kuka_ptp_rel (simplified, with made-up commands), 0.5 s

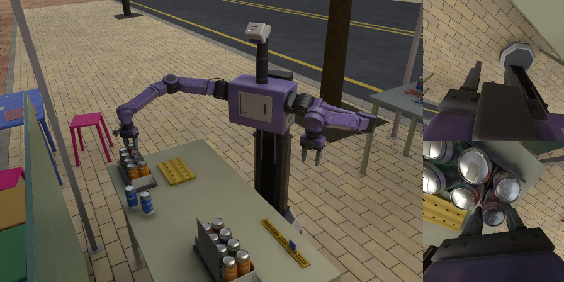R joints 116 62 48 65 81 94 -43, 544 -541 134, -1 0 -100, 20 -98 0, 49. L joints 146 100 53 129 -30 -141 84, 351 390 227, 0 0 -100, -6 -100 0, 53. Torso joints 737. Base. Camera 1604 759 1057, -71 -51 -49, -55 83 -6

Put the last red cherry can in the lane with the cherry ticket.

R: PTP_REL {A1 -1.31, A2 -0.50, A3 0.21, A4 -0.81, A5 0.83, A6 -1.07, A7 0.10}
R: GRIP(40.9)
L: PTP_REL {A1 0.01, A2 -0.21, A3 -0.05, A4 -0.06, A5 0.01, A6 0.12, A7 0.00}
